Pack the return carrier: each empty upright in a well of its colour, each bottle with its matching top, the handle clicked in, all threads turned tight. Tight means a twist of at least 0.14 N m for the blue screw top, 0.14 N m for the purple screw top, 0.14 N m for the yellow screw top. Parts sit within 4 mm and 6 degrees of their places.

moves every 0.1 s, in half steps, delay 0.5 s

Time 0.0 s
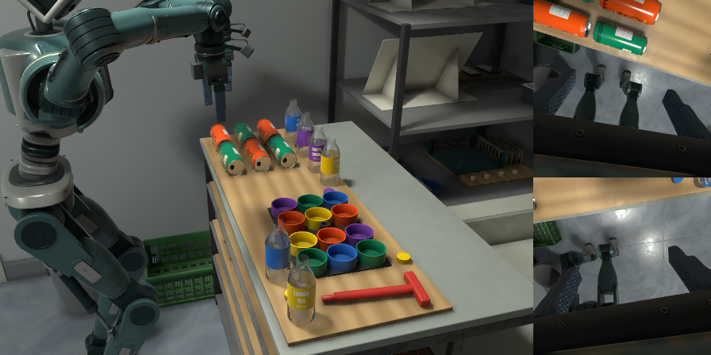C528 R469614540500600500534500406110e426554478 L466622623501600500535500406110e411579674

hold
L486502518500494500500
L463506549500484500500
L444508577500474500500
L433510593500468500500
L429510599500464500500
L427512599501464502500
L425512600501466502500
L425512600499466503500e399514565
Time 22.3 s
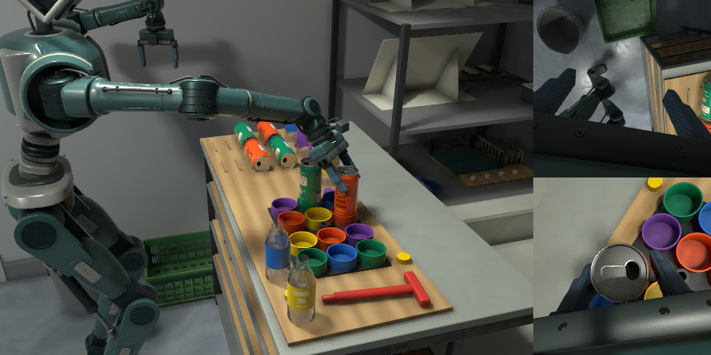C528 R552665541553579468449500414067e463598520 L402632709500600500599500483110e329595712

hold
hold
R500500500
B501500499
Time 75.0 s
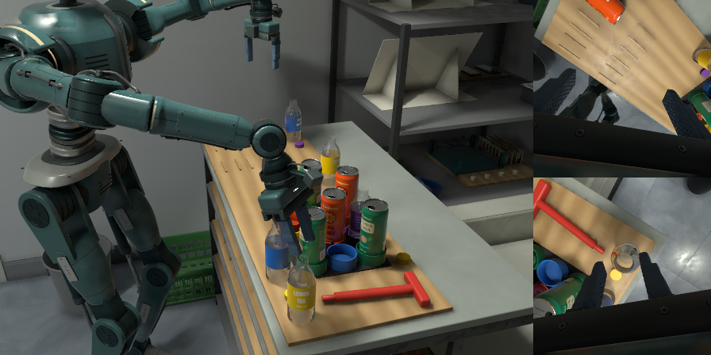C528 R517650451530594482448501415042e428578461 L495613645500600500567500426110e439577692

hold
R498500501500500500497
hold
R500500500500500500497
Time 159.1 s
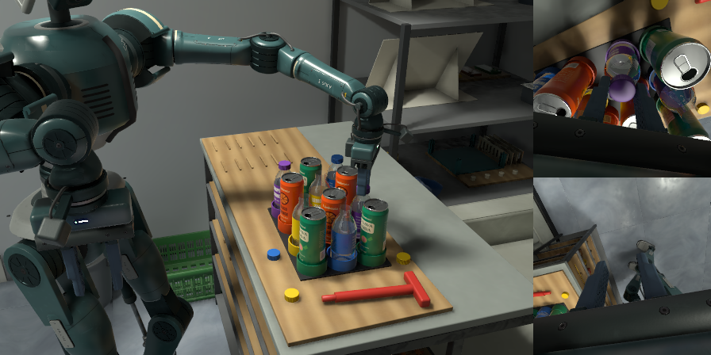C528 R447615382501600500403501476036e373574377 L555654518500600500462500408035e500585567

L500498500500406500500
L500498500500392500500
L500500500500384500500
L500500500500384500500
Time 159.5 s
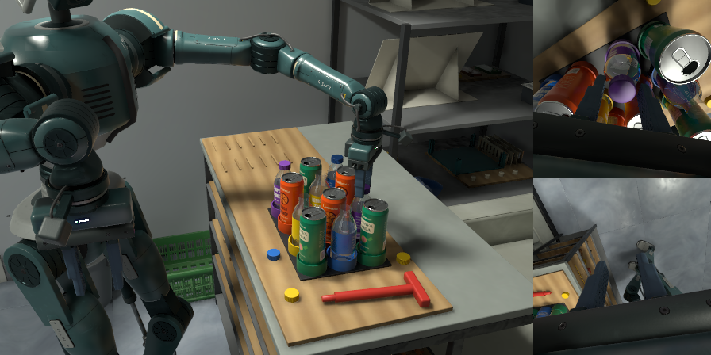C528 R447615382501600500403501476036e373574377 L555654518501600499457500410041e500585567

L500500500500382500500e501494497
L500500500500382500500
L502500499500382500500
L500500500500382500500
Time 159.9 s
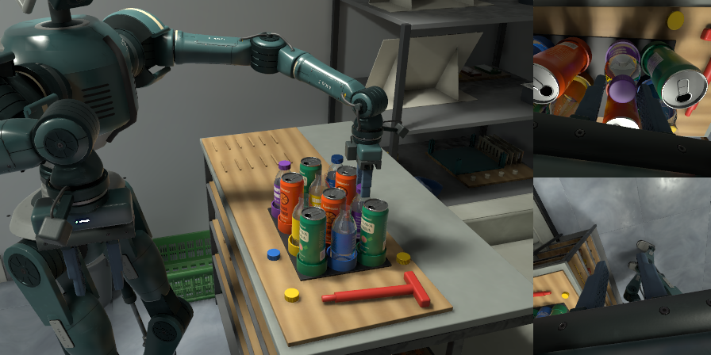C528 R447615382501600500403501476036e373574377 L555654518501600500516500401041e500585567

L500500500500382500500
L500500500499382498500
L500500500499382498500
L501500502500382500500
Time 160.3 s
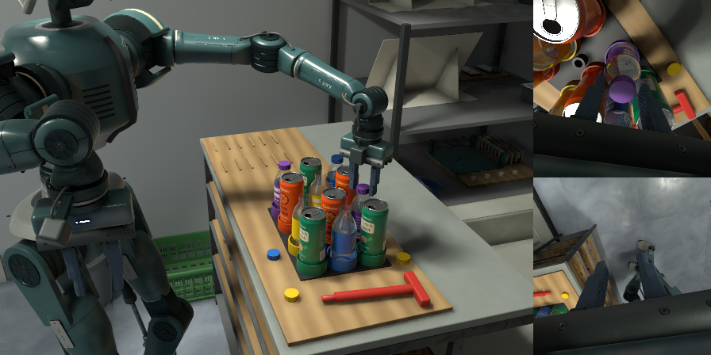C528 R447615382501600500403501476036e373574377 L556654518500600500584500446041e500584567

L501500502500382500500e501494497
L500500500500384500500
L499498498500382500500
L499498498500388500500
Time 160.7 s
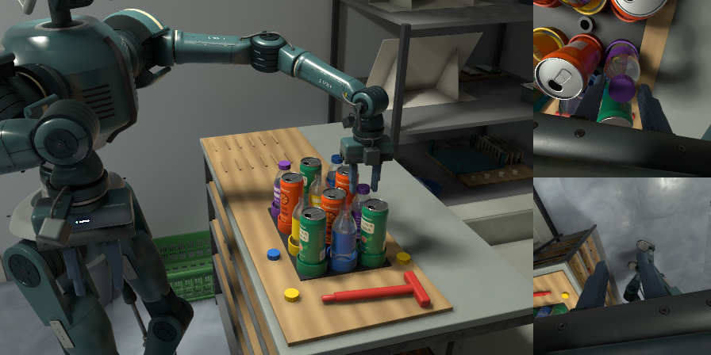C528 R447615382501600500403501476036e373574377 L556654517500600499596500527041e500584567

L500500500500410500500
L500500500500440500460
L500500500500468500500
hold
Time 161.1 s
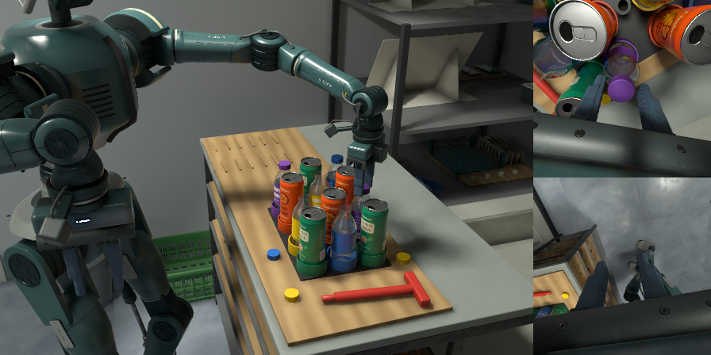C528 R447615382501600500403501476036e373573377 L556654518501600499544500590041e501583567

hold
L500502500500504500500
L501510502500522500500
L500518504500546500500
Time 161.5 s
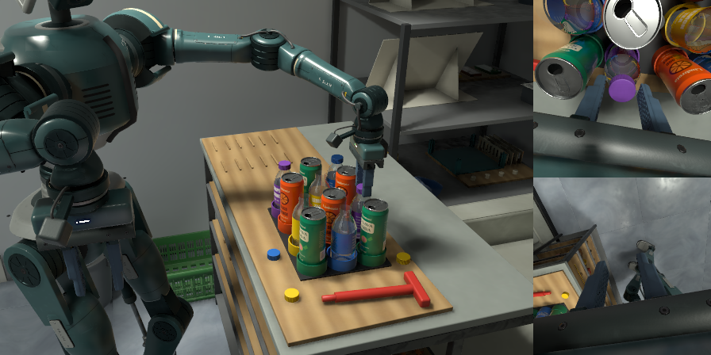C528 R447615382501600500403501476036e373574377 L556654518501600499481501598037e501583567

L500522504500576500500
L500526504501598502500
L500530504501610502500
L500532504500612500500
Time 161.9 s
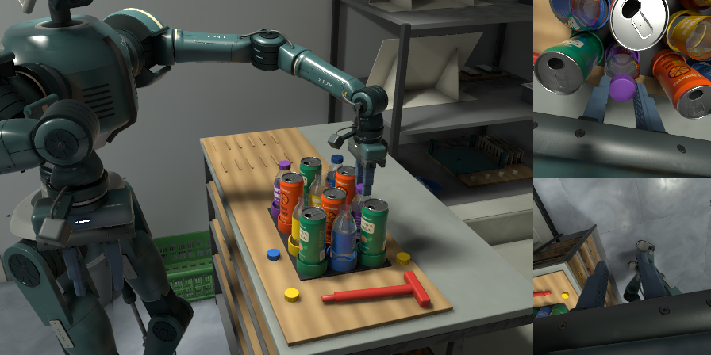C528 R447615382501600500403501476036e373574377 L556654518501600499477501597030e501583567

L500532506500612500500
L500532506503612501500e499510498
L500532506503612501500e500508496
L500532506503612501500
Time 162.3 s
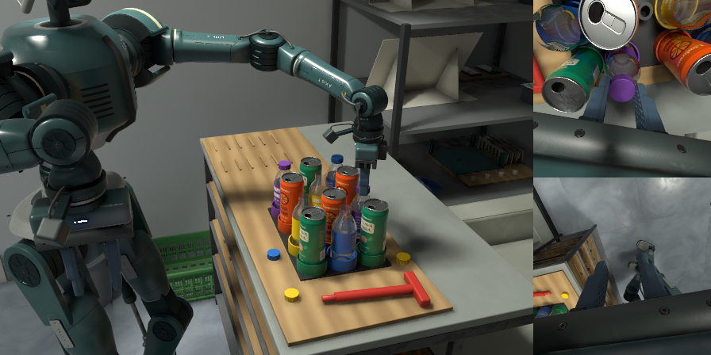C528 R446615382501600500403501476036e373573377 L556654518501600499525501597030e500584567

L500532506503612501500
L500532506503612501500
L500532506503614501500
L500532506502612499500
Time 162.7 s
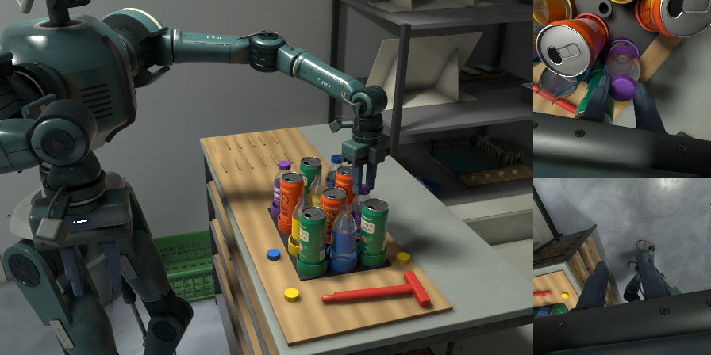C528 R446615382501600500403501476036e373574377 L556654517501600499586500551030e500584567

L500532506502612499500
L500532504503612501500
L498532505503614501500
L498532505502610499500
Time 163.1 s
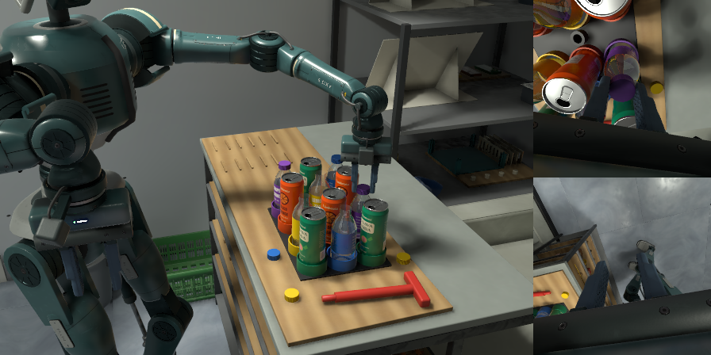C528 R446615382501600500403501476036e373573377 L556654517501600499597499474030e500584567

L498532505503600501500
L498532505503588501500
L497532503501574502500
L496532506501562504500
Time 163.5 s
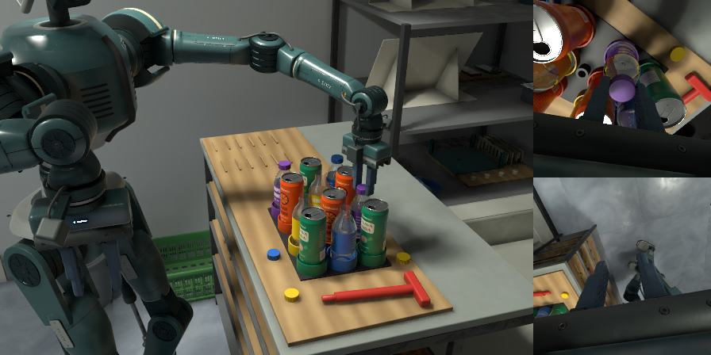C528 R446615382501600500403501476036e373573377 L556654518501600499550499413030e500585567

L496532506503538503500
hold
hold
L496516501501506504500
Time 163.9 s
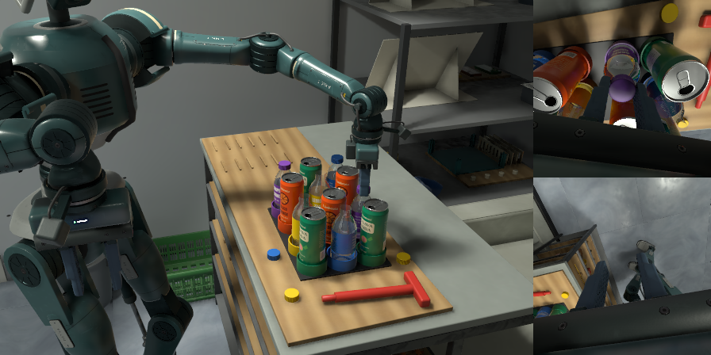C528 R446615382501600500403501476036e373573377 L556654518502600499483499401030e500585567

L496504500501504504511
L497502499
hold
hold
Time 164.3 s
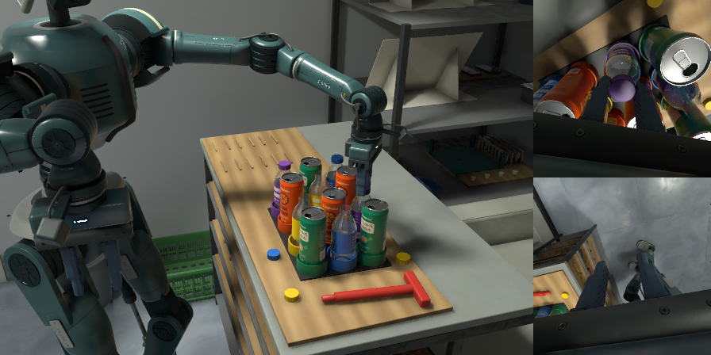C528 R446615382501600500403501476036e373573377 L556654518502600499458500409030e500585568

L497494497500498500500
L491470488500486500500
L481444478500468500503
L465450460500442500500
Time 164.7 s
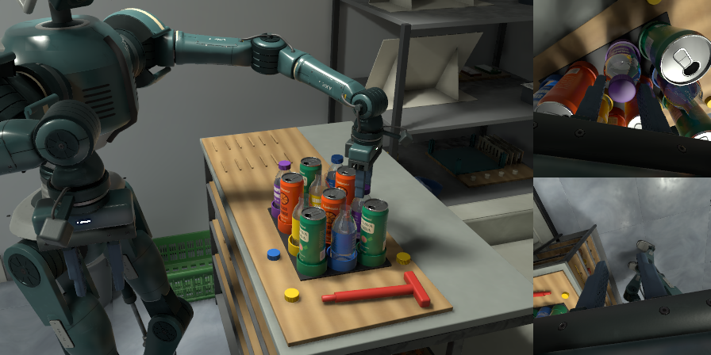C528 R447615382501600500403501476036e373574377 L556655518500600499456500410041e500586567

L452476443500420500500e502476489
L445496436500410500500
L444500434500406500500
L444504434500404500500
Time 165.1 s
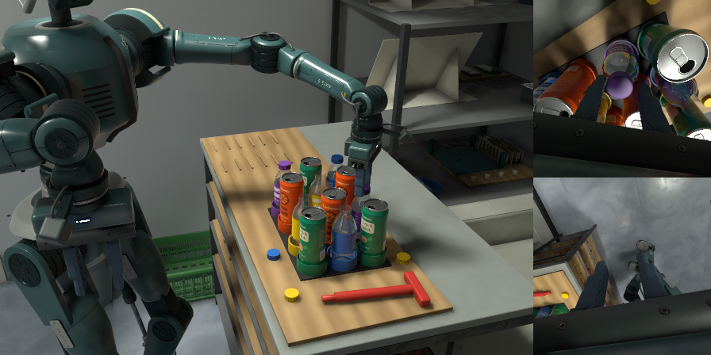C528 R447615382501600500403501476036e373573377 L555652517500600499460500409041e500584568

L444504434500404500500
L444504434500404500500
L444504434498404501500
L446510433498406501500
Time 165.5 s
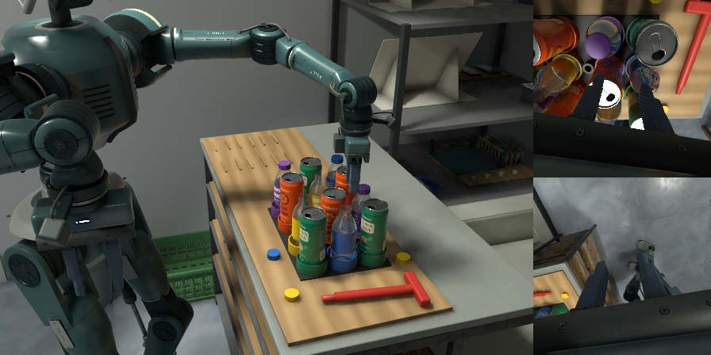C528 R447615382501600500403501476036e373574377 L546645506501600500509499400044e501579566

L447524437500408500500
L449558440500412500500
L453590445500418500500
L456610446500424500500
